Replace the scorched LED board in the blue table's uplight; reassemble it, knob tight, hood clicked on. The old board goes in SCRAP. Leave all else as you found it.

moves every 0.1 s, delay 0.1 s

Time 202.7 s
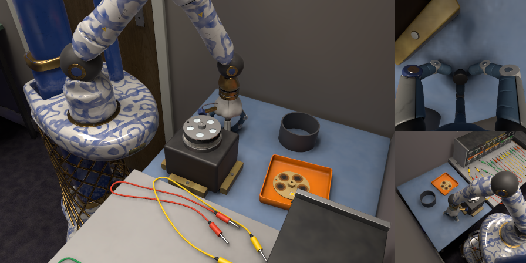C541 R522689468500600500506500600033t500476633i522512633m479512633e475560466

Rt500504500i495497500m505497500
Rt500503500i495497500m505497500
Rt500499500i495497500m501500500
Rt500500499i497498498m503498498
Rt500504496i492496494m508495494
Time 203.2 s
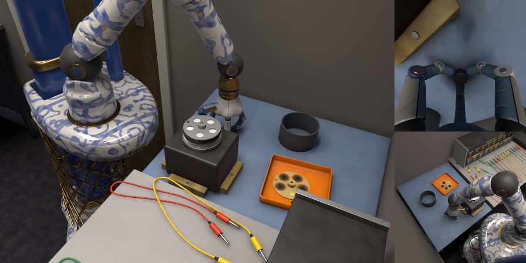C541 R522689468500600500506500600024t500479633i517509634m483510634e475560466

Rt500507496i492496493m510495493
hold
Rt500505497i493496495m508496495
Ri493496496
hold
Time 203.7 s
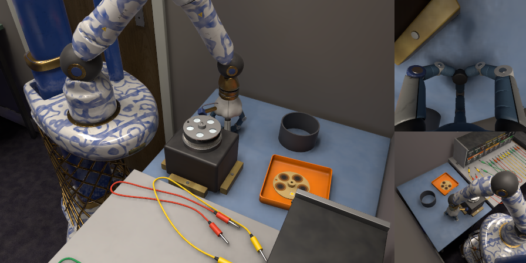C541 R522689468500600500506500600022t500481632i516509632m484509632e475560466

hold
R500489500
R500476500500499500500
R500461500500494500500
R500449500500488500500
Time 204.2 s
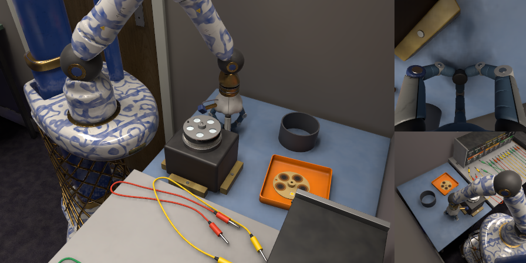C541 R521683468500600500505500600022t500481631i516509632m484509632e470555465

R499443498500482500500t500506497i491495495m509494494
R498443495500480500500t500507496i490495494m510494493
R496444490501479501500t500508496i489494493m511493492
R492447484501478501500
R486455474500478501500
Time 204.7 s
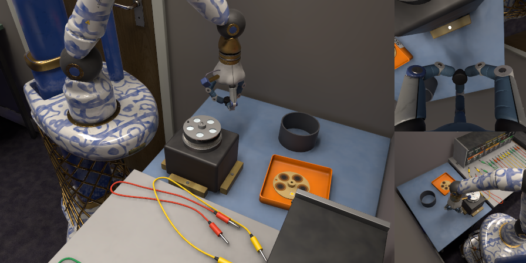C541 R520653465501600500472500596021t500481631i516509632m484508631e450544462

R480465465500479501500
R477480456500479501500
R475492451500479500500
R474499450500479500500
R474502453500479501500
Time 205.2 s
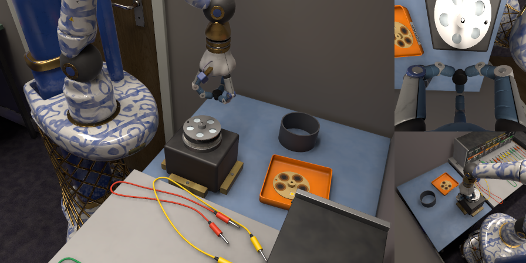C541 R509640444501600500437500578021t500481631i516509632m484508631e437540459

R480507463499482501500
R487511476499486500500
R494508488499492500500
hold
R500500500
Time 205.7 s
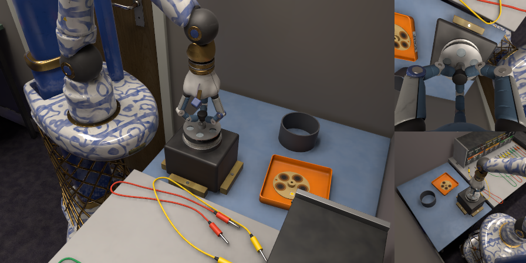C541 R501644429501600500420500560021t500481631i516509632m484508631e437540456

hold
R500500500500499500500
R500501501500495500500
R500503501500492500500
R500504500500493500500
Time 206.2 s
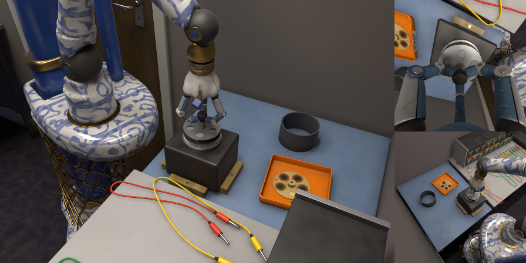C541 R501644430501600500417501556021t500481631i516509632m484508631e437540456

R500505500
R500505500i490493493m511493493
hold
hold
hold
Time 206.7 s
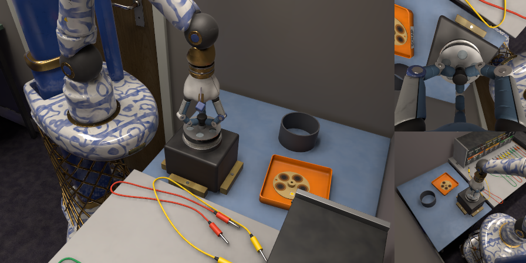C541 R501646430501600500415501553021t500481631i516509632m484508632e438540456

hold
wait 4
R501500500500523500500
R501500500500545500500
R500501500500555500500
R500501499500555500500
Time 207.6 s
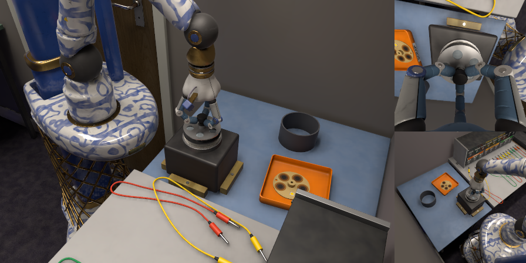C541 R502646430501600500452501588021t500481631i516509632m484509632e438540456

R500501499500556500500
R500501499501556500500
R500501500501556500500
R500501500501556501500
R500501500500556501500
